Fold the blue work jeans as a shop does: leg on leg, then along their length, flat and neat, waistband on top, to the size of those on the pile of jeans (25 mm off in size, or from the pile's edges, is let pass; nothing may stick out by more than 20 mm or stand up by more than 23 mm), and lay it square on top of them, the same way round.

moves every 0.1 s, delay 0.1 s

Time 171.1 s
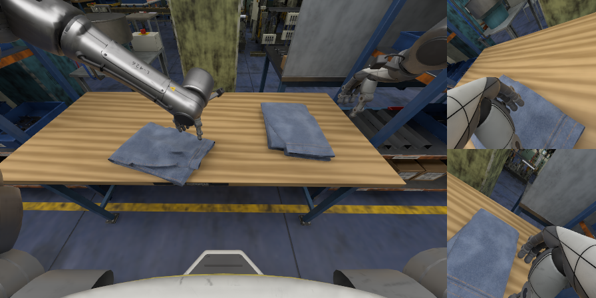C549 R603568356500600500518500598064t512511634i525591636m506590636r489591632e645510257 L470601361507599491572489431080t511497634i525401636m506401635r489401632e414500319 E500549

L486510503491506491500
L487513500492506492500
L489517497493505492500
L493521492496503495500
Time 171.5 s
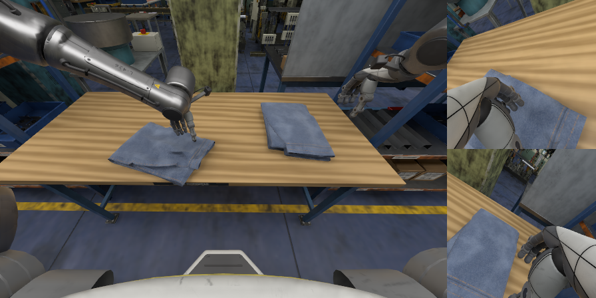C549 R603568356500600500518500598064t512511634i525591636m506590636r489591632e646510257 L465606362518596478563471428080t511497634i525401636m506401635r489401632e403505317 E500549

L496523487
L499522485
L499516488
L499509489
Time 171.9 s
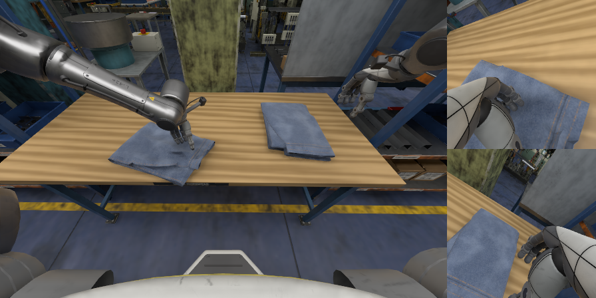C549 R603568356500600500518500598064t512511634i525591636m506590636r489591632e646510257 L464615358521594474560466427080t511497634i525401636m506401635r489401632e399511318 E500549

L499503489
L499501487
L499500487e499498499
L499500486e499497499
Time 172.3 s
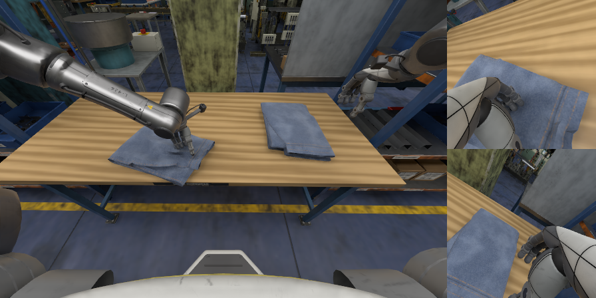C549 R603568356500600500518500598064t512511634i525591636m506590636r489591632e646510257 L464617354521594474560466427080t511497634i525401636m506401635r489400632e398513318 E500549

L499499486
L499500486r499501500
L499500487
L499500486m500501500r499502500
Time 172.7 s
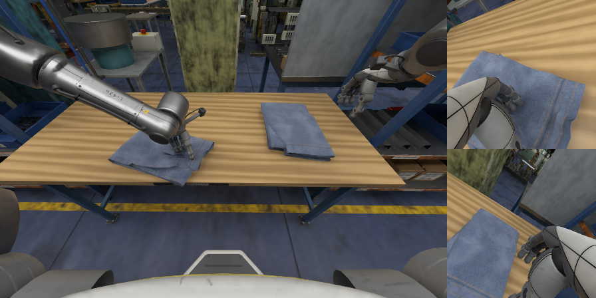C549 R603569356500600500518500598064t512511634i525591636m506590636r489591632e646510257 L463617349521594474560467427080t511497634i525401636m506401635r489399631e397512317 E500549

L499500486r499503500
L499501486
L499501486r499503500
L499500486r499503500
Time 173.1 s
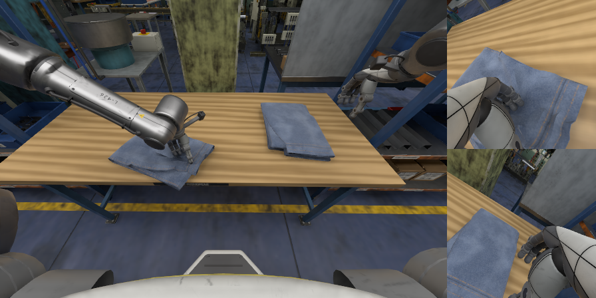C549 R603569356500600500518500598064t512511634i525591636m506590636r489591632e646510257 L463617344521594474560467427080t511497634i525401636m507401635r489399631e396512316 E500549

L499500486m500502500r499504500
L500501486
L500501486
L499501486m499502501e500499499
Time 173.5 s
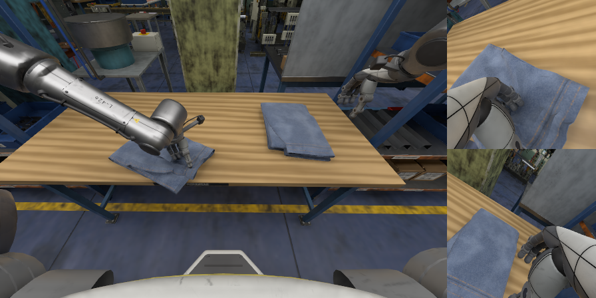C549 R603569356500600500518500598064t512511634i525591636m506590636r489591632e646510257 L463617339521594474560467427080t511497634i525401636m507401635r488402631e395512316 E500549

L499500486
L499500486r500501501
L500500486499500499500i500501499e504494500
L509505484499502498500r500501500e537465504
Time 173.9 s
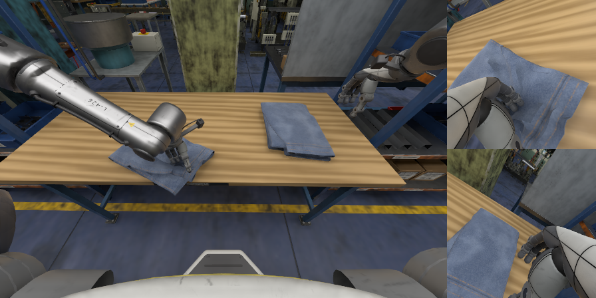C549 R603568356500600500518500598064t512511634i525591636m506590636r489591632e646510257 L463617334521594475560467427079t511497634i525401636m506402636r488401631e394511315 E500549

L509505485m500500499r500501500e579429500
L497496491499499501500i500502500m500500499e591419487
L492487497i500503501e559444482
L495483502
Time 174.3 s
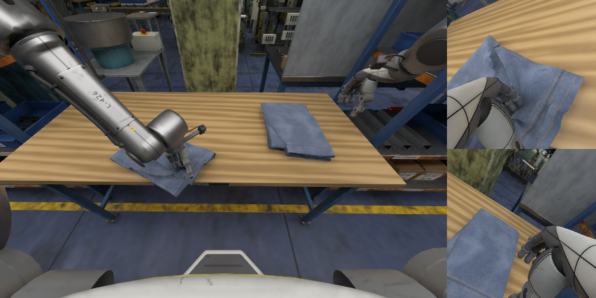C549 R603568356500600500518500598064t512511634i525591636m506590636r489591632e646510257 L465618329522594474558466426080t511497634i525400635m506402635r489401631e418489314 E500549

L498479505e504481485
L501475509501499501500e498486486
L506474515504498503500i500499500m500499500r500499500e498491491
L510475521506498506500e500498499
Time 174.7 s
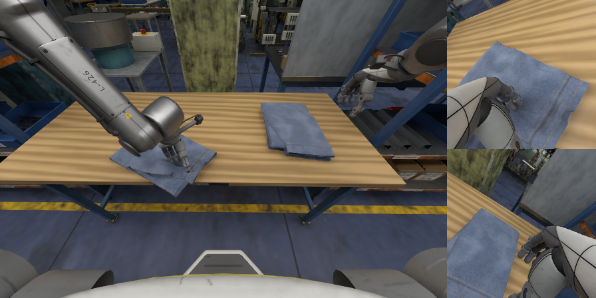C549 R603568356500600500518500598064t512511634i525591636m506590636r489591632e646510258 L464609331522594474560466427078t511497634i525403635m506402635r488402632e423479307 E500549

L511479526508498508500e503505505
L511482528509497509500e505509510
L510482529510497509500e507512513
L510483528510497508500e507512513
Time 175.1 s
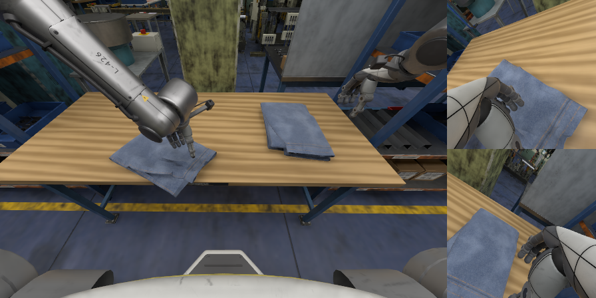C549 R603568356500600500518500598064t512511634i525591636m506590636r489591632e645510258 L468600342513598485565480427079t511497634i525402635m506401635r488401632e423480307 E500549

L509485525509497507500e508512513
L508488520507498506500e509510511
L506490515506499504500e510505507
L503494509504499503500e509502503
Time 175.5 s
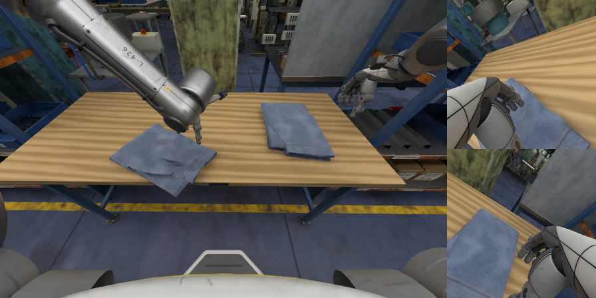C549 R603569356500600500518500598064t512511634i525591636m506590636r489591632e645510258 L472595353502600496569496428079t511497634i525402635m506401635r488401632e426484312 E500549

hold
hold
L499499499
hold
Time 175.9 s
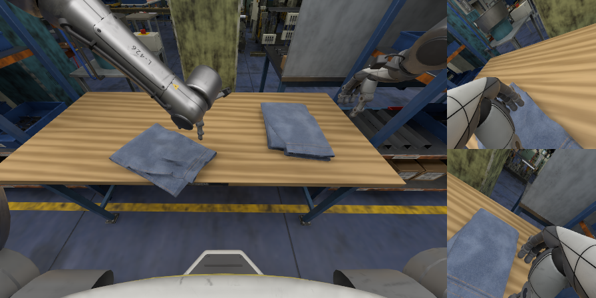C549 R603568356500600500518500598064t512511634i525591636m506590636r489591632e645510258 L473593356500600500570500429079t511497634i525402635m506401635r488401632e428484312 E500549

R499498499 L499498499
R499494499e499494502 L499495499e501497502
R499488499e499488502 L499489499e501491502
R499481499e499482503 L499482499e501484502
R499477498e500479502 L499477499e500480501
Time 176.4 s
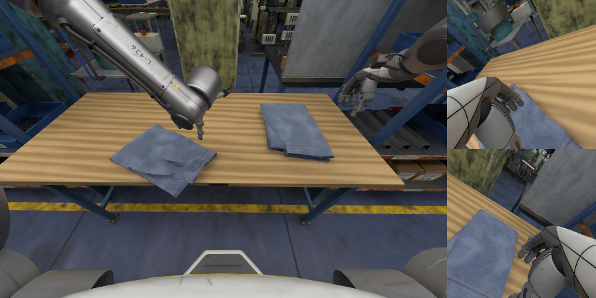C549 R603568356500600500518500598064t512511634i525591636m506590636r489591632e645509257 L473593355500600500570500429079t511497634i525402635m506401635r488401632e428484312 E500549

R499472498e499477502 L499472499e500477499
R499472499e499477502 L499473499e500477499
R499475499e499478503 L499476499e501479500
R498478499e499479503 L499478499e501480501
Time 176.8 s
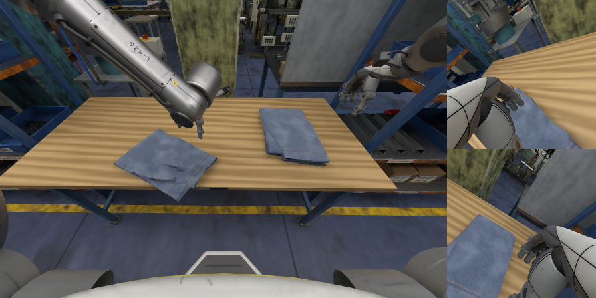C549 R603567356500600500518500598064t512511634i525591636m506590636r489591632e645509257 L473591356500600500570500429079t511497634i525402635m506401635r488401632e427483311 E500549

R498479499e499479503 L499480499e501481502
R499478499e499478503 L499479499e501480502
R499477499e499478502 L499478499e501480502
R499478499e499478502 L499478499e501480502
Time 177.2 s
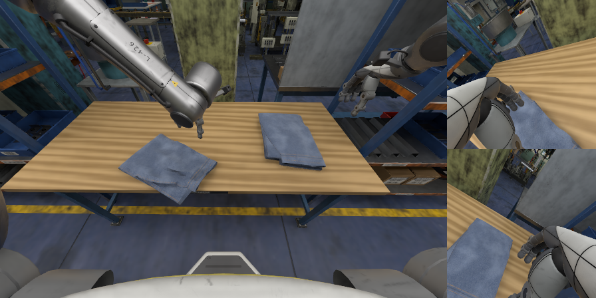C549 R603567356500600500518500598064t512511634i525591636m506590636r489591632e645509257 L473591356500600500570500429079t511497634i525402635m506401635r488401632e427483311 E500549

R499478498e499478502 L499478498e501480502
R499478498e499478502 L499478498e501480502
R499476499e499478503 L499477499e501479501
R499477499e499478503 L499478499e501480502
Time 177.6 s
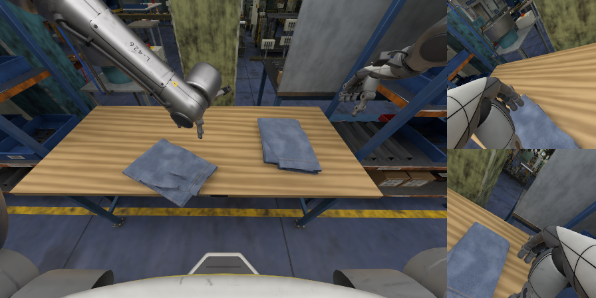C549 R603567356500600500518500598064t512511634i525591636m506590636r489591632e645508257 L473591355500600500570500429079t511497634i525402635m506401635r488401632e427482311 E500549

R498477499e499477503 L499478499e501480502
R498478499e499478503 L499478499e501480502
R499477499e499478503 L499478499e501480501
R499480498e499479502 L499481499e502482502
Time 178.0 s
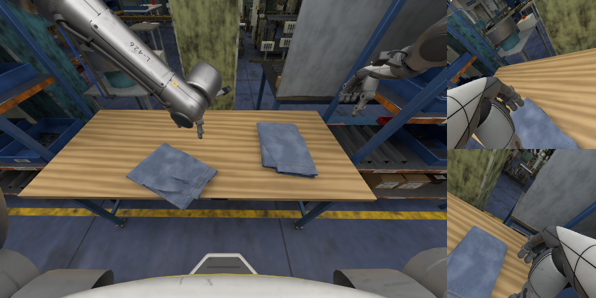C549 R602567356500600500518500598064t512511634i525591636m506590636r489591632e645508257 L473591356500600500570500429079t511497634i525402635m506401635r488401632e427482311 E500549

R499485498e500480503 L499486499e503485505
R499492499e500488503 L499492499
hold
hold
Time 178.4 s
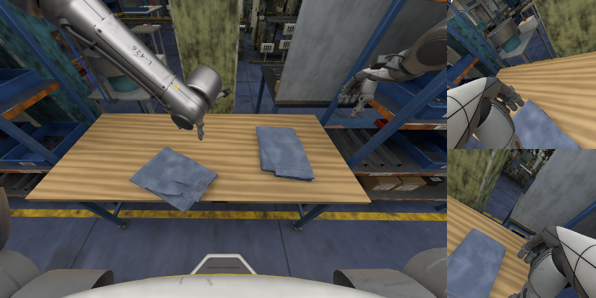C548 R603569356500600500518500598064t512511634i525591636m506590636r489591632e645510258 L473593356500600500570500429079t511497634i525402635m506401635r488401632e428484312 E500549

hold
hold
hold
B499498503
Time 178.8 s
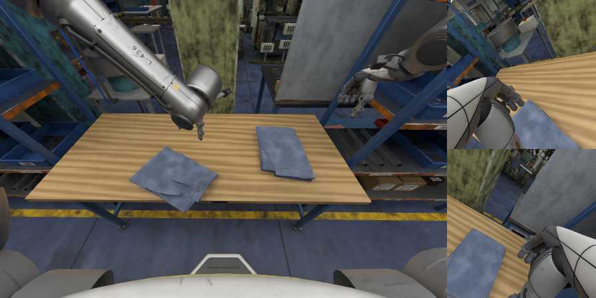C549 R603568356500600500518500598064t512511634i525591636m506590636r489591632e645510257 L473593356500600500570500429079t511497634i525402635m506401635r488401632e428484312 E500549

B497492510
B494484521
B492476533
B490468543
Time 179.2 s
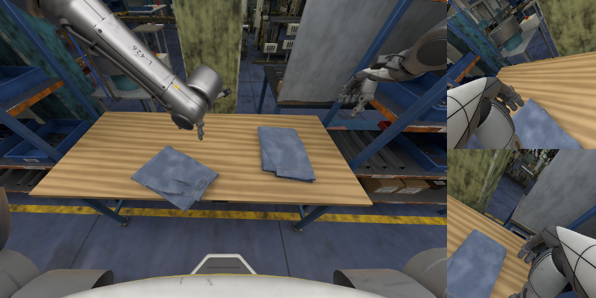C549 R603568356500600500518500598064t512511634i525591636m506590636r489591632e647510258 L473593355500600500570500429079t511497634i525402635m506401635r488401632e429484311 E500549

B487461552
B485455561
B484449569
B484444575
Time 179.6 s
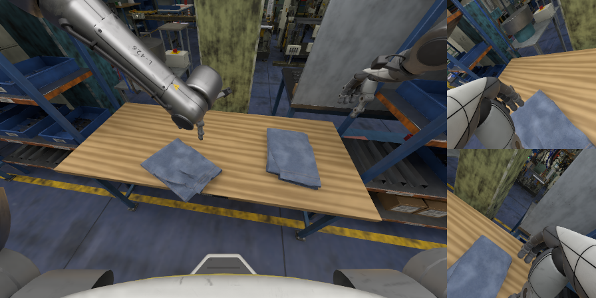C549 R603568356500600500518500598064t512511634i525591636m506590636r489591632e647510260 L473593355500600500570500429079t511497634i525402635m506401635r488401632e429484309 E500549

B482441579
B482438582
B482437583
B482437584
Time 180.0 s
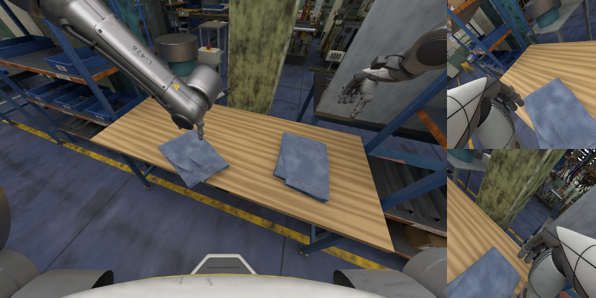C548 R603568356500600500518500598064t512511634i525591636m506590636r489591632e646510258 L473593356500600500570500429079t511497634i525402635m506401635r488401632e428484312 E500549

B481439583
B482441580
B483444575
B485449568
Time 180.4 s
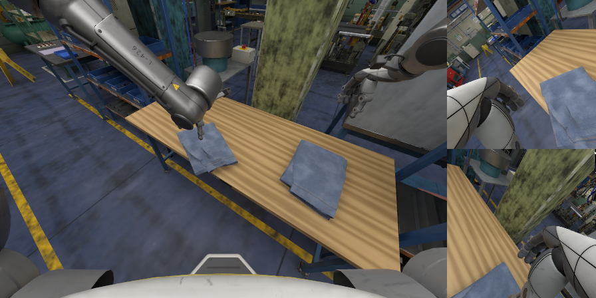C548 R603568356500600500518500598064t512511634i525591636m506590636r489591632e645510258 L473593356500600500570500429079t511497634i525402635m506401635r488401632e428484312 E500549

B486454561
R498499499 B488461552
B489468544
B492477533
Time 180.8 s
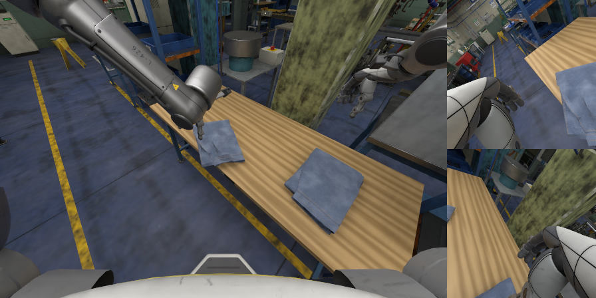C548 R602569356500600500518500598064t512511634i525591636m506590636r489591632e646510260 L473593356500600500570500429079t511497634i525402635m506401635r488401632e427484311 E500549

B494484522
B497492510
hold
hold
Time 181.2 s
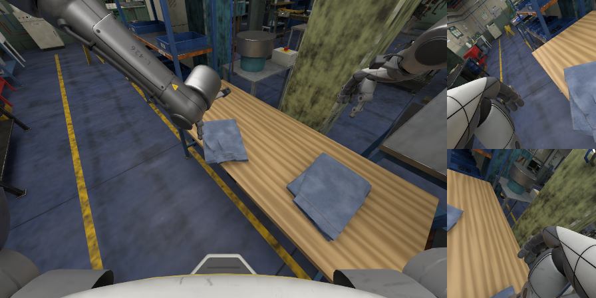C548 R602568356500600500518500598064t512511634i525591636m506590636r489591632e645509258 L472593356500600500570500429079t511497634i525402635m506401635r488401632e427484312 E500549

E500501
E500511
E500527
E500538
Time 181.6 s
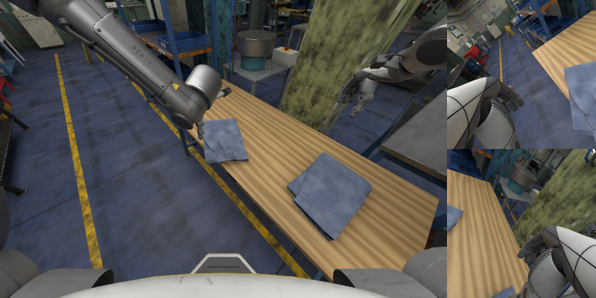C549 R602568356500600500518500598064t512511634i525591636m506590636r489591632e646510257 L473593356500600500570500429079t511497634i525402635m506401635r488401632e428484312 E500549

E500533
hold
hold
hold
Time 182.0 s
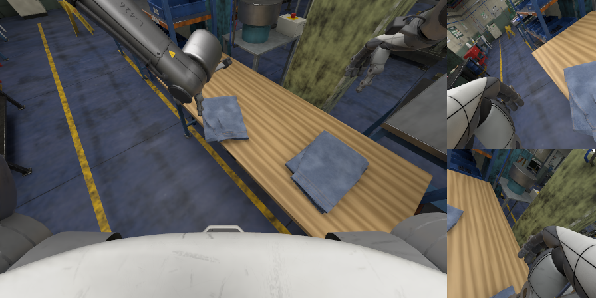C557 R602566358500600500518500598064t512511634i525591636m506590636r489591632e645507259 L473590358500600500570500429079t511497634i525402635m506401635r488401632e428481314 E500557

hold
hold
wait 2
L499500499
L502502500500502499500
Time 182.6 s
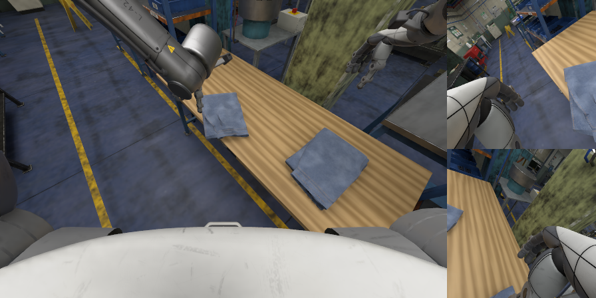C557 R603566358500600500518500598064t512511634i525591636m506590636r489591632e645507260 L473590358500600500570500429079t511497634i525402635m506401635r488401632e428481314 E500557

L507506500499505498500e498510507
L511510501499507498500e497516511
L516514502499509497500e496520514
L520517503499512495500e494526517
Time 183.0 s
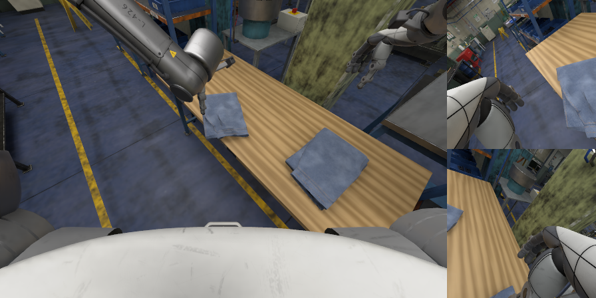C557 R602565358500600500518500598064t512511634i525591636m506590636r489591632e645507260 L477593359502600499565498424079t511497634i525402635m506401635r488401632e427484316 E500557

L525520502499514494500e491531519
L528522501499516493500e490538520
L532524500500518492500e488543520
L535524499501519490500e486550520
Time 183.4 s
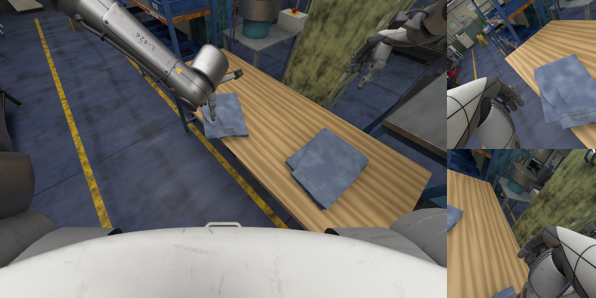C557 R602566358500600500518500598064t512511634i525591636m506590636r489591632e645507260 L488602360509600495547492412079t511497634i525402635m506401635r488401632e424496323 E500557

L537524498502520489500e484553518
L537522497503520487500e482558515
L536520496505519486500e480564512
L534517496507518486500e479570509
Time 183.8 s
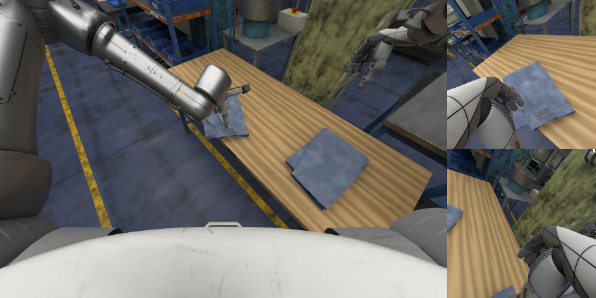C557 R602565358500600500518500598064t512511634i525591636m506590636r489591632e645507259 L504611359521597494520490402079t511497634i525402635m506401635r489401632e419516330 E500557

L531515496508518485500e479574503
Re499498503 L526512497510516485500e477576497
L520510497513514485500e476578490
L514507499515511486500e477577484
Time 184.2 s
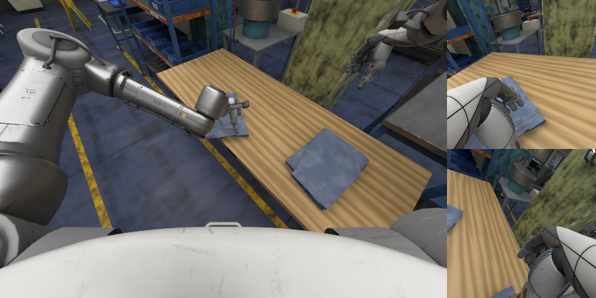C557 R602566358500600500518500598064t512511634i525591636m506590636r489591632e645507259 L517617358538593498495500400079t511497634i525402635m506401635r489401632e411544332 E500557

L506507500516508488500e479576478
L499507501517506489500e478575471
L491508501518504491500e479573464
L484509501519501494500e480569459
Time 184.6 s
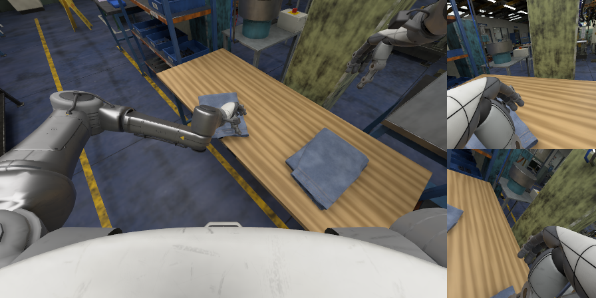C557 R603566358500600500518500598064t512511634i525591636m506590636r489591632e645507259 L520619360552585513485524404079t511497634i525402635m506401635r489401632e403573325 E500557

L478511500519498496500e483564455
L474513499519497499500e484558452
L470514497518496502500e486552449
L467516495517494504500e488547448
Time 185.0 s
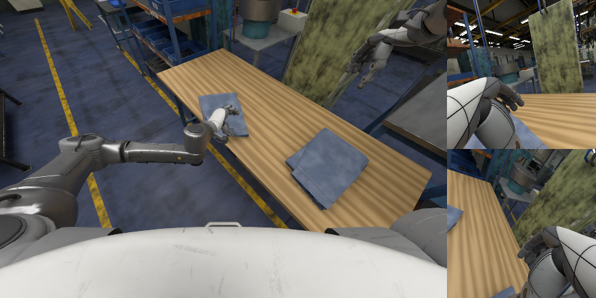C557 R603565358500600500518500598064t512511634i525591636m506590636r489591632e646507259 L513623361554578532487545412079t511497634i525402635m506401635r489401631e395598308 E500557

L466517493516493506500e490541448
L467518491515494507500e492535450
L467518490514494509500e493528452
L469518488512494509500e494524455
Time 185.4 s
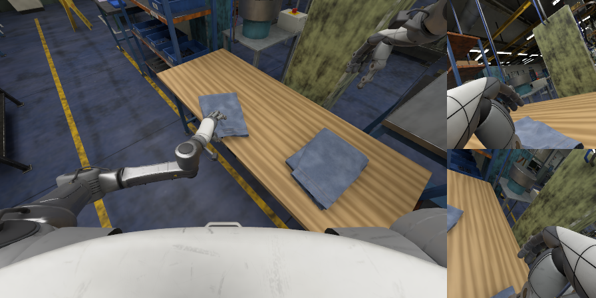C557 R603566358500600500518500598064t512511634i525591636m506590636r489591632e646507260 L497630360542572555488565425079t511497634i525402635m506401635r489401631e390614287 E500557

L471517488510494509500e496519459
L475515488508495509500e497515464
L479513488506496509500e498511470
L482511490505496507500e499509476
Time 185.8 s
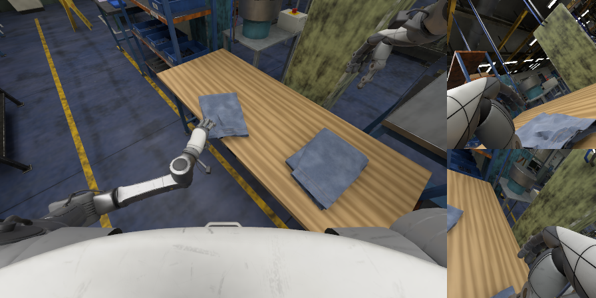C557 R603566358500600500518500598064t512511634i525591636m506590636r489591632e646507260 L486637356528569567484572433079t511497634i525402635m506401635r489401632e388622270 E500557

L486508492504497505500e499506482
L491505494503498504500e500504488
L495502497
hold
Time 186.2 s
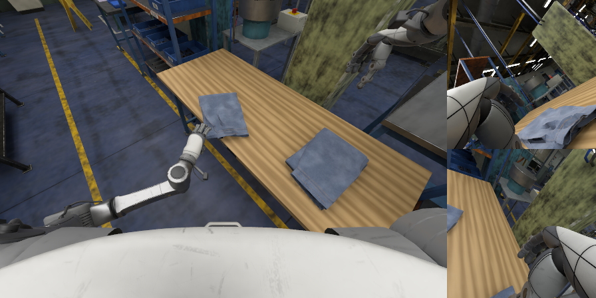C557 R603566358500600500518500598064t512511634i525591636m506590636r489591632e646507260 L481640353521567571481574436079t511497634i525402635m506401635r489401632e387625262 E500557

hold
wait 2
R497499499500501501500
R493501501500502503500
R487504504501503506500
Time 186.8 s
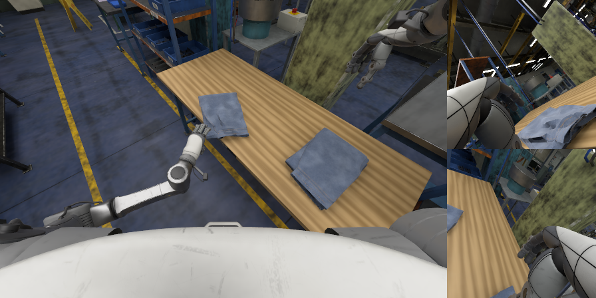C557 R603566358500600500518500598064t512511634i525591636m506590636r489591632e645507260 L481640353521567571481574436079t511497634i525402635m506401635r489401632e387625261 E500557

R482506506501505509500
R477508507501507512500
R472510508501509516500e497504516
R467512509500510519500e497507519
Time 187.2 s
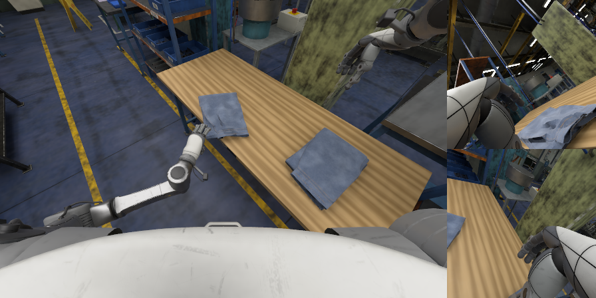C557 R597568360490600501524501597064t512511634i525591636m506590636r489591632e644506264 L481640353521567571481574436079t511497634i525402635m506401635r489401632e387625261 E500557

R463514510499512522500e496508522
R458516510498514525500e495509524
R453518510496516529500e495512526
R450519509494518532500e495516528
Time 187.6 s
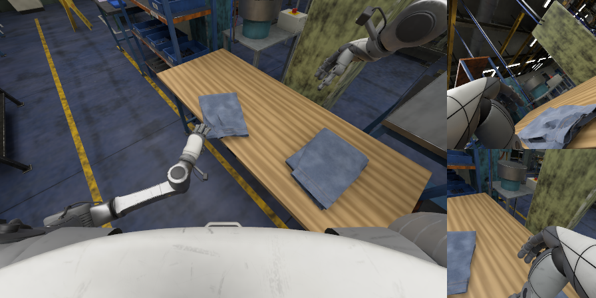C557 R582573365464593504537511592064t512511634i525591636m506590636r489591632e643509272 L481640353521567571481574436079t511497634i525402635m506401635r489401632e387625261 E500557

R448520508491520535500e495520529
R447521506488522538500e494525529
R447521504485524540500e493529529
R448520503481526542500e494535528
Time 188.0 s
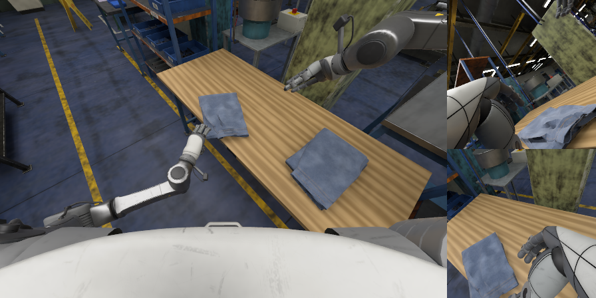C557 R557582370423563511548546575064t512511634i525591636m506590636r489591632e641517283 L481640353521567571482574436079t511497634i525402635m506401635r489401632e387625261 E500557

R450520501477527544500e495542526
R454521500473528545500e495546523
R459521499469529546500e495548519
R464522498466529547500e493553516
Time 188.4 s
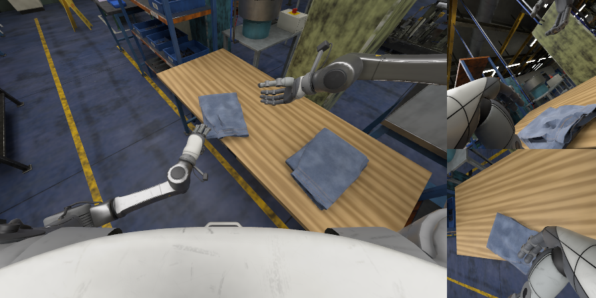C557 R536589372407516532528589536064t512511634i525591636m506591636r489591632e639532294 L481641353521567571482574436079t511497634i525402635m506401635r489401632e387625261 E500557

R469522496463529548500e493559510
R474523495461529548500e494562504
R479524494459528549500
R483525494458527549500
